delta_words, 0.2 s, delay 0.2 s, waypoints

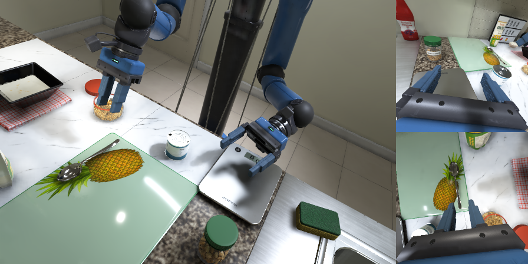R -138 419 520, -22 90 -37, -86 0 51, 32. L 193 463 443, -76 30 -58, -60 0 80, 94. Camera 549, 13 66 74, 98 -19 0

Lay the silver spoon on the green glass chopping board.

R right 1 up 4 away 3 tipaway 0 L near 1
